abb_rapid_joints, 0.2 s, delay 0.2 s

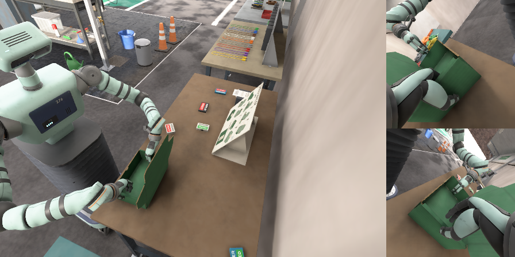R joints 66 44 -48 84 121 -83 -32, 536 -89 891, 8 3 -100, -12 99 2, 21, tips 13 22 104, 17 56 106, 3 56 105. L joints 39 41 -27 100 96 -85 -18, 496 142 825, 10 -1 -99, -19 98 -3, 3, tips 13 -31 103, 17 -46 104, 3 -47 104. Torso joints 219. Base. Camera 942 -302 1695, -31 62 -72, 88 48 4
T_ROB_R: MoveAbsJ [65.9,43.8,-48.2,83.8,120.7,-82.9,-32.2], vmax, fine, tool0;
T_ROB_R: g_MoveTo 21.0;
T_ROB_R: Set_thumb [12.7,22.4,104.1];
T_ROB_R: Set_index [17.5,56.1,105.7];
T_ROB_R: Set_middle [3.2,55.9,105.3];
T_ROB_L: MoveAbsJ [38.7,40.7,-26.7,100.0,96.5,-85.2,-17.6], vmax, fine, tool0;
T_ROB_L: g_MoveTo 3.2;
T_ROB_L: Set_thumb [13.1,-30.8,102.6];
T_ROB_L: Set_index [16.8,-46.3,103.9];
T_ROB_L: Set_middle [3.4,-47.1,103.6];
Set_torso [219.0];
Set_base [0.0,0.0,0.0];

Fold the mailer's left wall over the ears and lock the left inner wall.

T_ROB_R: MoveAbsJ [67.2,42.4,-48.3,84.5,120.2,-81.6,-29.5], vmax, fine, tool0;
T_ROB_R: g_MoveTo 12.3;
T_ROB_R: Set_thumb [12.7,26.4,105.1];
T_ROB_R: Set_index [17.5,50.1,105.7];
T_ROB_R: Set_middle [3.2,50.9,105.3];
T_ROB_L: MoveAbsJ [38.5,40.6,-26.7,99.8,96.3,-85.0,-17.9], vmax, fine, tool0;
T_ROB_L: g_MoveTo 0.2;
T_ROB_L: Set_thumb [16.5,-57.2,89.0];
T_ROB_L: Set_index [16.8,-27.9,94.1];
T_ROB_L: Set_middle [4.1,-38.0,98.8];
Set_base [0.1,-0.2,0.0];
